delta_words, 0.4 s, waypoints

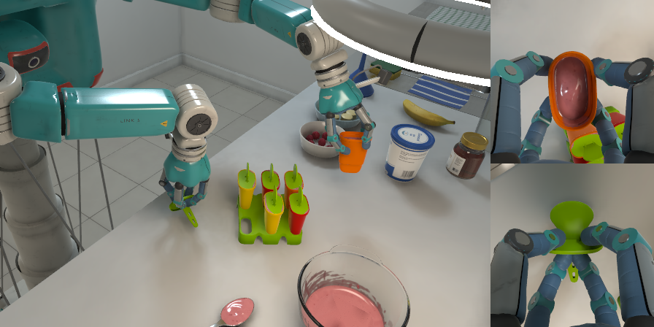R -80 557 615, -9 99 10, 96 11 -26, 11, tips 0 -17 123, 20 0 123, 0 7 123, -7 0 123. L 244 443 680, 42 86 -28, 53 -49 -69, 41, tips 0 28 123, 28 0 123, 0 -27 123, -23 0 122. Camera 602, 4 60 80, 100 -7 0

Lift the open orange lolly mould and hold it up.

R right 1 down 16 away 2 cw 4 close 11t500502499i496500498m500497498r503500498 L left 13 up 20 tipaway 1 cw 3 close 15t500491497i485500495m500514495r511500496
